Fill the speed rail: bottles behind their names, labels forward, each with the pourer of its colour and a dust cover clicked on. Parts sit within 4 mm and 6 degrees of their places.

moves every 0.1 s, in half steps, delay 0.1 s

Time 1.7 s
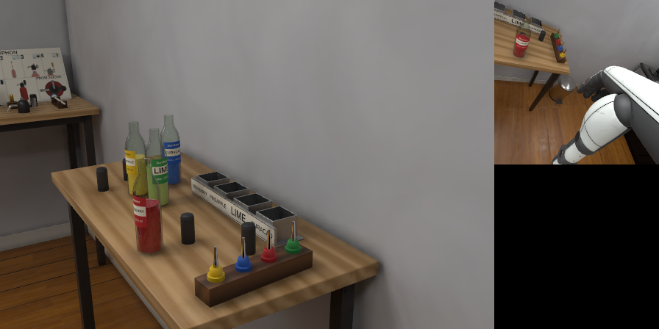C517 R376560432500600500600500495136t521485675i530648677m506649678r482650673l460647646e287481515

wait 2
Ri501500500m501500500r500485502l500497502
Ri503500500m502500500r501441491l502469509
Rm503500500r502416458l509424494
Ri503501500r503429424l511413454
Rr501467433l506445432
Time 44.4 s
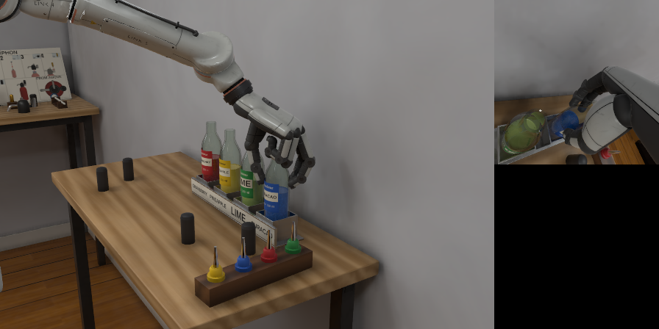C517 R517590520500600500599500485046t521533676i534599678m508601677r486561579l469560572e390495490

R499504499t502517496i499490498m500492498
Rt501500500i500500501m500499500
Rt500499500i500501500m500501500
R496502499t500499500i500502500m500502500
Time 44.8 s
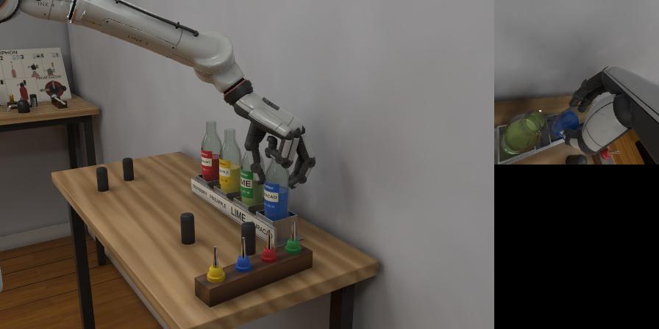C517 R517590520500600500599500485049t521530676i534600678m509602677r486561579l469560572e390495490

Rt500499500i500503499m500503500
Rt500498500i500503500m500503500
Rt501494500i500507500m500506500r500500504l501498504
Rt501495500i500505500m500504500r500498505l500498504
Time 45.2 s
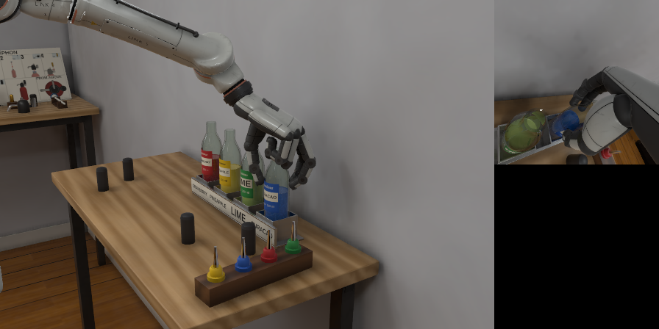C517 R517591520499600500599501485053t520529676i534603678m509605677r486561579l469560572e390495490

Rm500502500r500497510l501497508
R499488499l500499505
R499468499r500500505l500500504
R499446499r500500503l501500502
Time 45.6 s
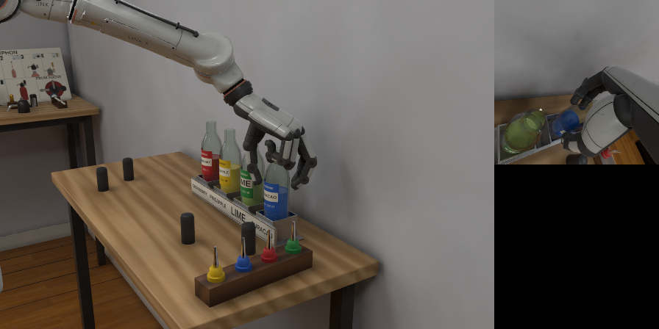C517 R517590520499600500599501484062t521524676i534607678m509608678r486558589l469557580e390495490

R497430500r500500503l501500502
R502438484l501500502
R506462458r500499502l500500502
R510496431501504501500
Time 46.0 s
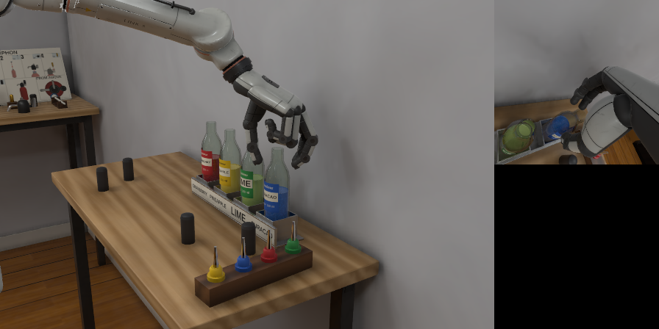C517 R517577519500600500599500485062t521524676i534608678m509608678r486558592l469557582e387493489

R515518415500512500500l500499501
R513530417500526500500r500500501l501499501
R512532424500544500500
R512530429499554499500
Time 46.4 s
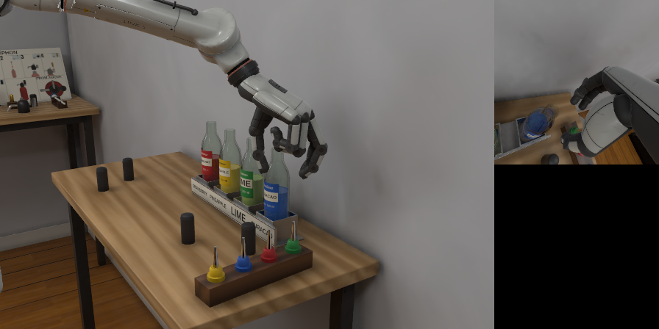C517 R521580503499600501597501475062t521524676i534608678m509608678r486557593l469556584e388493485

R510524436497552497500
R507522445496546499500
R506524455497540500500
R504530468497534500500
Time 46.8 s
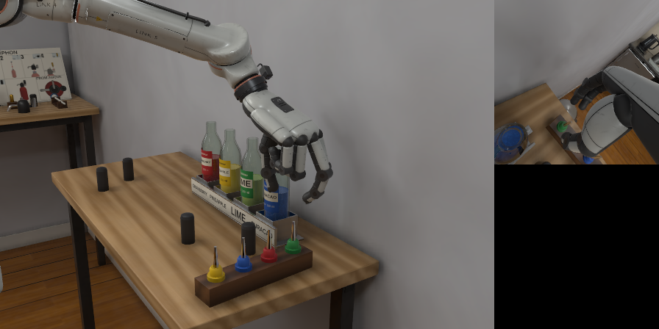C517 R523587488500600501578501438062t521524676i534608678m509608678r486557594l470556584e396498485

R502534482497526500500
R500526492497516500500
R497510497497508500500
R497500500
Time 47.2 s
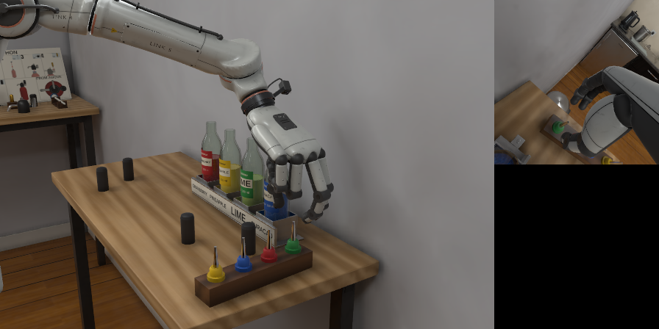C517 R524593484500600500567500426062t521524676i534608678m509608678r486557594l470556584e400502486

hold
hold
R496522501t500505500i499496500m500496500
R494546503
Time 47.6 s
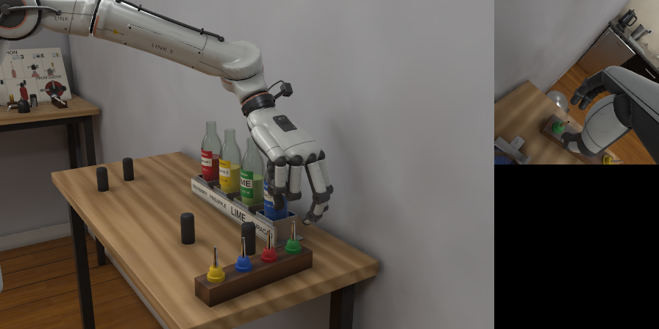C517 R524593484500600500566500425062t521524676i534608678m509608678r486557594l470556584e400502486

R494560503i500496500m500496500
R494558503t500503500i500496500m500496500
R496546501t500503500i500496500m500496500
R497532500i500496500m500496500
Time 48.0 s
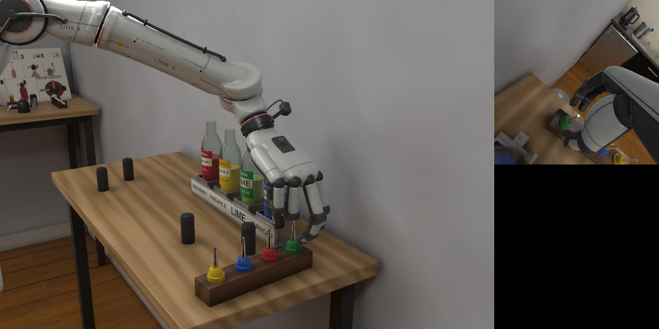C517 R523606484500600500566500425051t522529676i534602678m509603677r486557594l470556584e403505487

R497518500t500503500i500496500m500496500
R497510500t500503500i500496500m500496500
Rt500503500i500496500m500496500
Rt500503500i500496500m500496500
